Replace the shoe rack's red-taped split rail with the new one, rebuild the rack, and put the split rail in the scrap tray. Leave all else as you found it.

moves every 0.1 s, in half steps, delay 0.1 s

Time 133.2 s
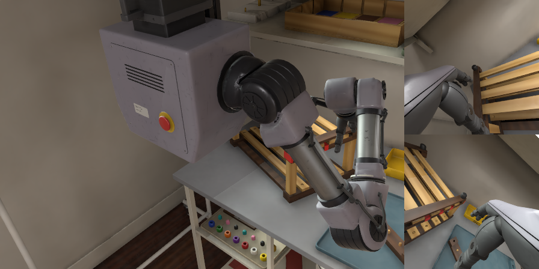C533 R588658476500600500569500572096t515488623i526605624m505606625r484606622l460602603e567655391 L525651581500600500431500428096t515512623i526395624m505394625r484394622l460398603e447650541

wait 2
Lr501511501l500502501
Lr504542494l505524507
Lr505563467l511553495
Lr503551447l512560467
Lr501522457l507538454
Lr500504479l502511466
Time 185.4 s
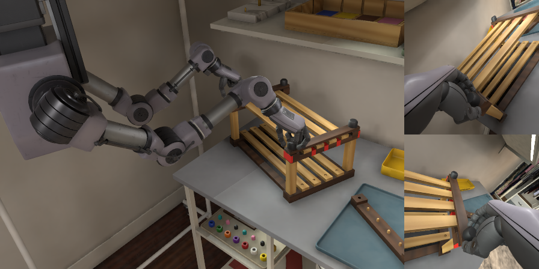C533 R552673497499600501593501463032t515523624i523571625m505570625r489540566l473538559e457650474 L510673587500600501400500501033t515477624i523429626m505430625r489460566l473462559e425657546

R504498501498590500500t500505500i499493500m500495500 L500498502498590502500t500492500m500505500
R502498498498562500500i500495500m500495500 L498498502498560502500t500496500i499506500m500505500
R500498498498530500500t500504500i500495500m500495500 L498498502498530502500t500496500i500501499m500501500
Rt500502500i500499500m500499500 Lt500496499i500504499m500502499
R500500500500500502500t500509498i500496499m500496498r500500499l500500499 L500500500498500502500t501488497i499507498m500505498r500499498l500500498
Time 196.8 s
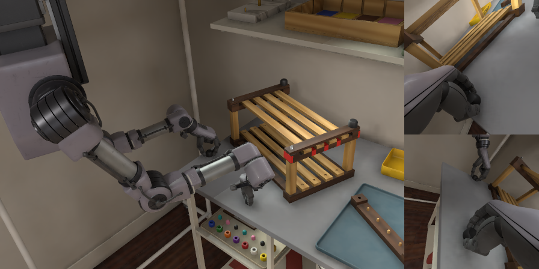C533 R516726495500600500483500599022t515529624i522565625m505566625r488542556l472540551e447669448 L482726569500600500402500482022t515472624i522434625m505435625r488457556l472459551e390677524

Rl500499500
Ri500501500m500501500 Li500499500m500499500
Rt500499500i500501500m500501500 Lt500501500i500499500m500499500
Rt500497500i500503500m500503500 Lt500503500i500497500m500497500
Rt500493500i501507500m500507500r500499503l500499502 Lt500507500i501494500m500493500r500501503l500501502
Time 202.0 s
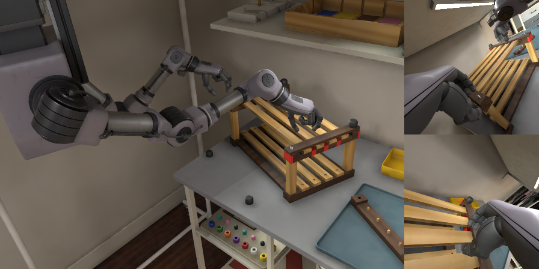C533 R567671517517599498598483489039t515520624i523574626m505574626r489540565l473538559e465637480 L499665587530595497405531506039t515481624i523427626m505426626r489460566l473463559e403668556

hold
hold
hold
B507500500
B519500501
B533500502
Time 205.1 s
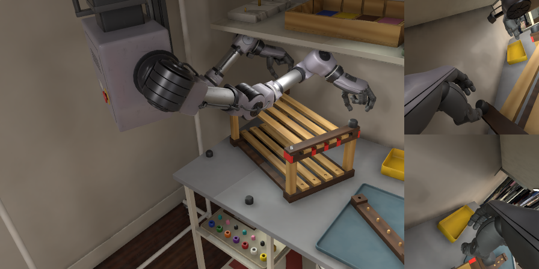C533 R617668537519598491587479456039t515520624i523574626m505574626r489540565l473538559e518638508 L565665613528596498404528504039t515481624i523427626m505426626r489460566l473463559e470663577

R484490472499536498500 L502504500
R484490472499536498500
R484488470496538499500
R484488470496538499500
R484490472498536500500
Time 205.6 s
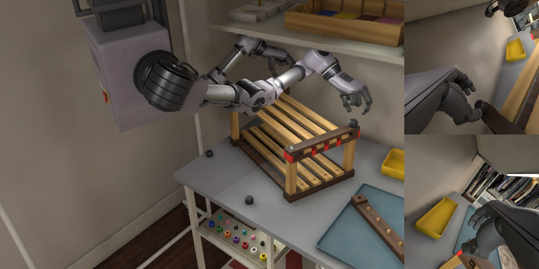C533 R612666529517597483567476430039t515520624i523574626m505574626r489540565l473538559e521634509 L566666612526597499404526504039t515481624i523427626m505426626r489460566l473463559e471662576

R486494472500532500500
R489500477501526502500
R493506484503518503500
R497508493505508503500
hold
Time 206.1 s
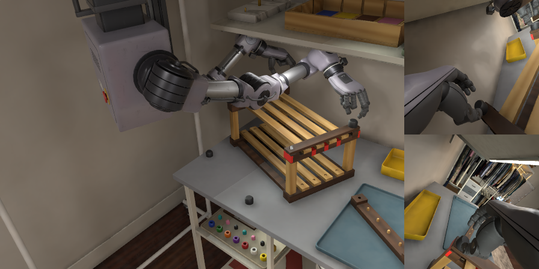C533 R609665523512597480546477414039t515520624i523574626m505574626r489540565l473538559e524629509 L566666612526597499404526504039t515481624i523427626m505426626r489460566l473463559e471662576

hold
hold
R500504500505502503500t500501500m500499500 L500504500499498506500t500499500
R498510501509504504500 L498510500499496512500
R498516500515508508500 L500516498500496518500
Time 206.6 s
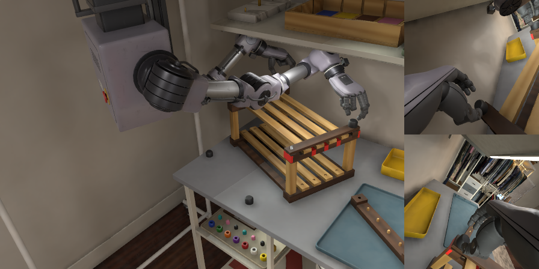C533 R608666523509598483546480413039t515520624i523574626m505574626r489540565l473538559e525629508 L566666613525597499403525504039t515481624i523427626m505426626r489460566l473463559e471662576

R498524500519514508500 L500522498500496525500
R500524498519516508500 L502524499502496525500
R501522496515516508500t500502500i500498500m500498500 L504522499501498523500t500499500i500502500m500502500
R500516498511512505500t500505500i499494500m500494500 L502518499500500516500t500495500i499506500m500506500
R500510500508508502500t500508500i499491500m500491500 L502510500500500510500t500492500i499509500m500509500
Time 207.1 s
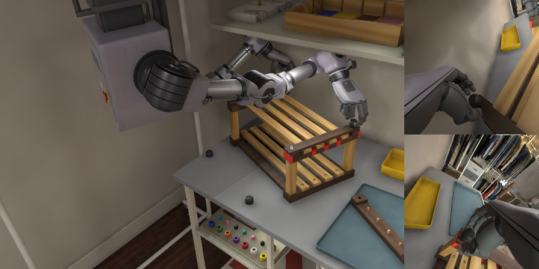C533 R608672523502600496536496407037t515521624i523574626m505573626r489540565l473538559e528627507 L565672612505600500400505500038t515480624i523427626m505427626r489460566l473463559e478657574

R500504500504504501500t500510500i499490500m500494500 L500504500501500506500t500489500i499506500m500511500
Rt500504500i500499500m500501499 Lt500496500i499506500m500503500
Rt500505499i500496499m500496499 Lt500501500i500502500m500502499
Rt502520493i499488496m500488495r500500498l500500498 Lt501486496i499509497m500508496r500500499l500500499
Rt504532486i498480493m500481492r500500497 Lt502472489i499515494m500516493r500500497l500500498
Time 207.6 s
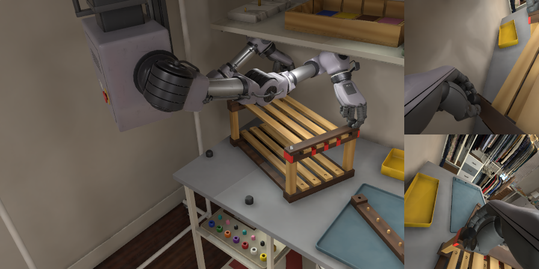C533 R608673523501600500532500405025t515528625i522567626m505568625r489540565l473538559e529626506 L565673612500600500400500500024t515473625i522435626m505433626r489460566l473463559e480655573

Rt504536483i498479492m500481491l500500497 Lt504463483i498520492m500520491l500500497
Rt504536483i498479492m500481491r500500497 Lr500500497
Rr500500497l500500498 Lm500520491r500500497l500500498
Rt505535484l500500498 Ll500500498
Rr500501497l500500498 Li498520493r500500497l500500498
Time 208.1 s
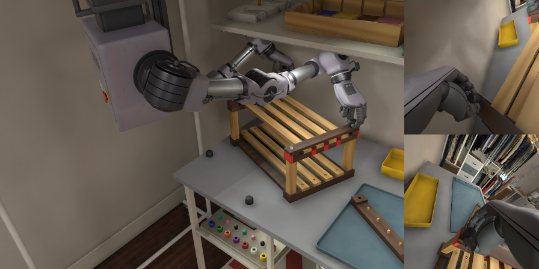C533 R608673523501600500532500405020t515530624i522566625m505565625r489540561l473538556e529626506 L565673612500600500400500500019t516470624i522436625m505435625r489460562l473463556e480656573

hold
Rr500501497l500501498 Lr500499497l500499498
Lt502472489i499516494m500517493r500499497l500499498
Ll500499498
Rr500501499l500501498 Lt502469487i499518494m500519492r500499498l500499498
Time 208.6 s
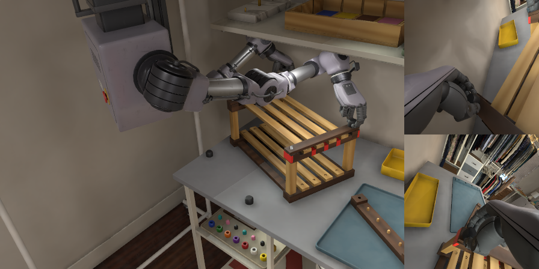C533 R608673523501600500532500405020t515530624i522566625m505565625r488542557l473538553e529626506 L565673612500600500400500500019t516470624i522436625m505435625r488459558l473462553e480656573

Lt503465484i498520493m500520491
R500498502500484500500 L500500502500486500500t502472489i499516495m500516493r500499499l500499499
R500498502500458500500 L501500502500458500500t503470487i499517494m500518492r500499499l500499499
R500498500500430500500 L502502500500430500500t503475491i499513495m500515494l500499499
R500498500500406500500 L502502499500408500500t504474490i499514495m500516493r500499500
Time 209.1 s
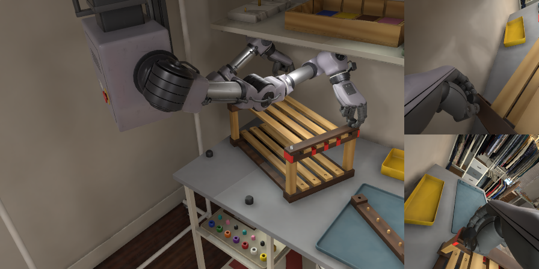C533 R608673523500600500545500411020t515530624i522566625m505565625r488543556l472539551e525632506 L565673612500600500401500486020t514470624i522437625m505435625r488458555l472460551e480656571

R498498500500392500500 L502502499500392502500t505470487i499515494m500517492
R498498500500388500500 L502502499501388502500t505466485i499517493m500519491
R498498500500390500500 L502500500501388502500t506464484i499518493m500520491
R496498499500390500500 L500500500501390502500
R499498498500390500500 L502502500501390502500
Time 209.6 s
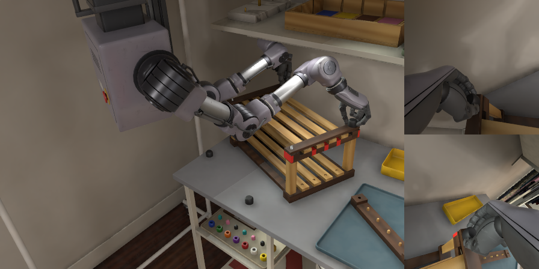C533 R608673523500600500599500484020t515530624i522566625m505565625r488543556l472539551e512652499 L566673612500600499453499412019t513470624i522437625m505435625r488457555l472460550e487652556

R499498498500390500500 L502502500502390500500
R499498498500400500500 L500500502502398500500
R499498498500414502500 L500500502500414500500
R500498500500440502500t503519494i499489497m500490497 L498500501500440502500t503481494i499509497m500510496
R500498500501468502500t500501500i500499500m500499500 L498500501500468502500t500501500i500501500m500501500
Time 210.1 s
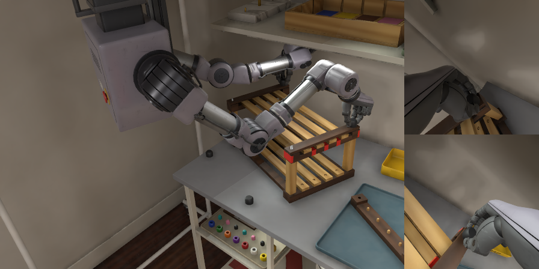C533 R607673523501600499572500570020t515530624i522566625m505565625r488543556l472539551e520656485 L566673613500600500543500410019t514471624i522438625m505435625r488457555l472460550e501632561

R500498500501488502500t500499500i500501500m500501500 L498500500500488500500i500499500m500499500
hold
R500500500500516500500t500500499i500501499m500501499 L500502498498518500500t500499500i500499500m500499500
R500500500500546500500i500501500 L502502500498548500500t500500499i500499500m500499500
R498502501500576500500t500496500i500505500m500505500 L498502500500576500500t500504500i500495500m500495500
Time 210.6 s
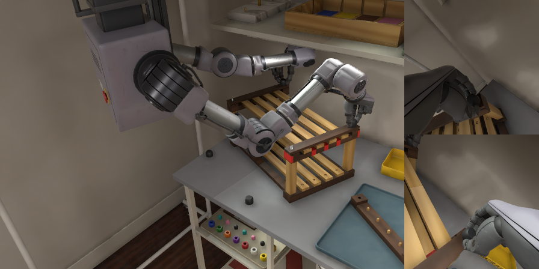C533 R607673523501600500564500577025t515527624i522567625m505567625r488543556l472539551e522655483 L566673613500600500551500414024t513473624i522435625m505433626r488457555l472460550e503628563

R500502502500598500500t500494500m500505500r500498505l500499504 L499502498500596500500t501505500i501493500m500494499r500502505l500501504
R500502502500606500500t500495500i500502500r500497506 L497500497500606500500t501505500r500503506l501502507
R501498502498610500500t500499500m500501500r500498507l500499505 L498498500502608499500t501501500i500498500m500500499r500502507
R501498502498612500500m500499500r500500505l500499505 L498500500502610499500m500502500r500501505l500501505
R503498503499612498500 L498500501500612498500r500500504
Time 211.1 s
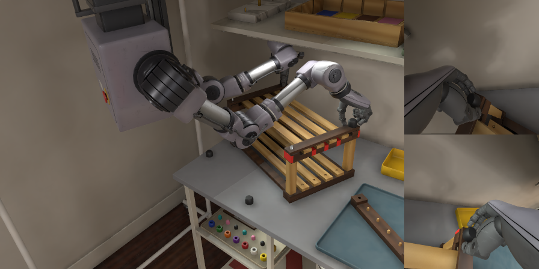C533 R607673523499600500600501502035t515522624i523571625m505572625r489540562l473538555e512654496 L566673612499600499469499405036t514479624i523428625m505427625r489459561l473462556e489650555

R503500503499612498500r500500502 L498498501500612500500l500500502
R503500503498612500500 L498498500500610500500r500500502
R504498501498602500500t500502500i500496500m500497500r500500501 L500498500498600500500t500498500i500503500m500503500
R503496497500584500500t500506500i500495500m500494500 L500498500498584500500t500494500i499506500m500506500
R501498496500558500500t500509500i500495500m500491500 L500498502498560500500t500491500i499506500
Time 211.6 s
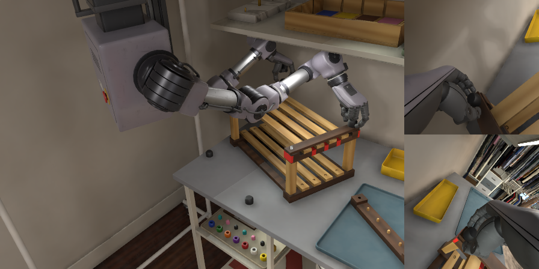C533 R608673523500600500556500417032t515523624i523570625m505570625r489540566l473537559e523636505 L565673612499600501403500474032t515477624i523430625m505430625r489460566l473462559e481657567

R499498498500528500500t500504500i499495500m500501500 L500500500498528500500t500494500i500505500m500504500
Rt500498500i500495500 Lt500501500i500501500m500501500
R498502500t501507498i500496499m500495498 Lt501487496i499508497m500507497r500500499l500500499
Rt502522493i499490496m500487496r500500497l500501498 Lt503473490i499515495m500513494r500500497l500500497
Rt502525492i499490496m500486496l500500497 Lt505463484i498519493m500518492
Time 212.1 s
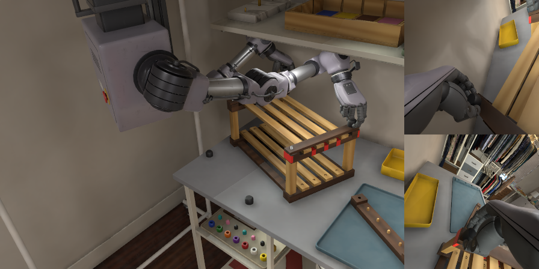C533 R608673523501600500532500405025t515527624i522564626m505568625r489540566l473537559e529626506 L566673612500600500400500500024t515473624i522434625m505435625r489460566l473462559e480656574

Rt503525491i499489496r500500497 Lr500500497
R500502500t503526490i499488496m500487495r500500497l500500498 L498500500i498519493r500500497l500500498
Rl500500498 Lt504465484l500500498
Rr500500497l500500498 Lr500500497l500500498
Rt503525491r500500497l500500498 Lm500518492l500499498
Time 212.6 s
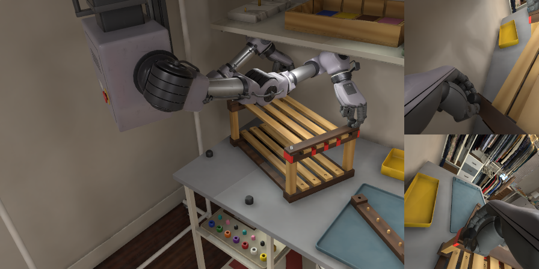C533 R608673523500600500532500405020t515530624i522564625m505566625r489540561l473538555e529626506 L565673612500600500400500500020t515470624i522435625m505435625r489460561l473462555e480656573

Lr500499497l500499498
R500502500500496500500t502523492i499489497r500501497l500501498 L498500500500496502500t504468486i499518494m500516493r500499497l500499498
R500502502500472500500t502520493i499491497m500489496 L500500500500472502500t503473489i499515495m500514494l500499498
R498502501500442500500t502517495i499492498m500490497l500501498 L500500498500444500500t503476491i499514496m500512495r500499498
R496502499500416500500t501518494r500501499l500501499 L500500498500418500500t503478492i499513496m500511496l500499499
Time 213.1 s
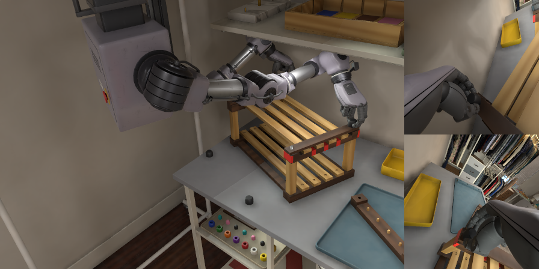C533 R608673523500600500540500408020t515529624i522564625m505566625r488541557l473538552e527629506 L565673612500600500400500492020t514470624i522435625m505435625r488459557l472461552e480656572

R496502499500400500500t501519494m500490496l500501499 L500500498500400502500t504480493i499512496r500499499
R496502499500392500500t501520493i499491497m500489496r500502499l500501499 L502500499501392502500t504481494i499511497m500510497r500499500
R496502499500388500500t500519494m500490496 L502500499502390500500t503482494
R496502499500386500500 L502500499502388500500m500509497
R496502499500388500500t500517495i499492498 L502500500501386502500t503482495
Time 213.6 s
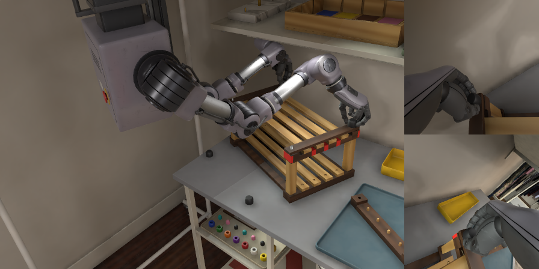C533 R608673523500600500596500473020t516529624i522564625m505565625r488543556l472540551e513651500 L566673612500600499443499418021t514471624i522435625m505435625r488457556l472460551e485654556

R498502500500390500500 L502500500501388502500i499510497
R498502500500390500500 L502500500500390500500
R499502498502406500500 L502502500500408500500
R499500498502424500500t500513497i500495499m500493498 L500502502500426502500t502487496i499507498m500506498
R498500500502452500500t500504499i500498499m500498499 L498500501500454502500t501495499i500502500m500502500
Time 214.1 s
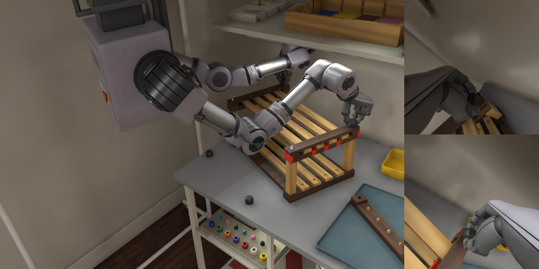C533 R607673523501600499577500564020t515529624i522564625m505565625r488543555l472540551e519656486 L566673613501600500536500407021t514472624i522435625m505436625r488457556l472460551e499635560

R498502500501478502500t500499500i500500499m500500499 L498500501500478502500t500501500i500499500m500499500
Ri500501500m500501500
R500500498500504500500t500499500 L500502500500504500500i500499500m500499500
R500500500500530500500i500501500m500501500 L500502498500532500500t501500500i500499500m500499500
R500500502500562500500t500497500i500503500m500503500 L500500498498562500500t500503500i500497500m500497500
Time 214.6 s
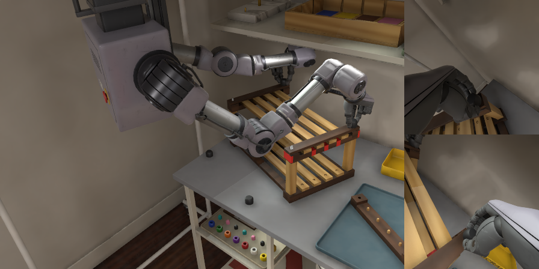C533 R607673522500600500562500579024t515527624i522565625m505567625r488543555l472540551e522655482 L566673613499600500555500416025t514474624i522433625m505434625r488457556l472460551e504626563

R500502502500588500500t500496500i500504500m500504500 L499500498498588500500t500504500i500497500m500496500
R501502502500602500500 L498500500500602498500
R501500502500610500500t500499500i500502500r500499501l500500501 L496500499502608499500r500502504l500501504
R501498504499612498500m500499500r500498505l500499504 L496500499502612499500t501500500r500503506
R503496503499612498500i500501500m500499500r500499505l501498505 L498498500500612500500r500503507l500501504
